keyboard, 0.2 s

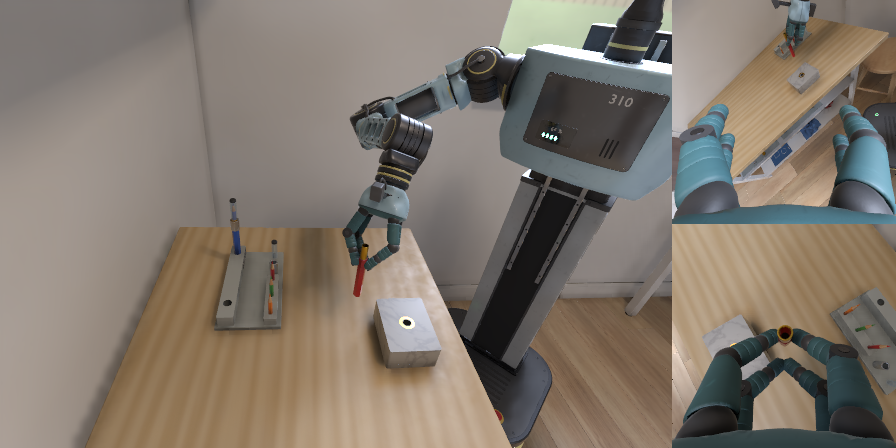R 85 402 489, -24 83 -50, -90 -1 43, 7, tips 19 -11 131, 19 13 131, -19 5 130, -19 -6 130. L 474 231 312, -81 57 16, 46 43 78, 112, tips 19 66 131, 19 -66 131, -19 -66 131, -19 66 131. Base. Camera 551, 4 56 83, 100 -8 0

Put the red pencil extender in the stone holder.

R> d42 f4 s1 x7
